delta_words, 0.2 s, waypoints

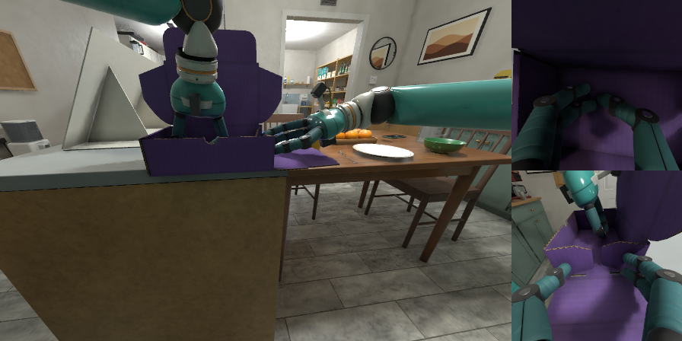R 38 85 358, -94 31 -12, -12 0 99, 76, tips 0 -47 145, 12 46 147, -12 46 147. L -118 103 358, -18 93 33, 98 14 13, 5, tips 0 10 141, 12 -17 147, -12 -7 141. Base. Camera 251, 0 38 92, 100 0 0

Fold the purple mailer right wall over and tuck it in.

R left 27 down 1 near 3 tipaway 0 open 1t500500500i500500500 L left 3 down 11 near 2 tipnear 1 open 29t500516507i500499500m500472510 B500500500
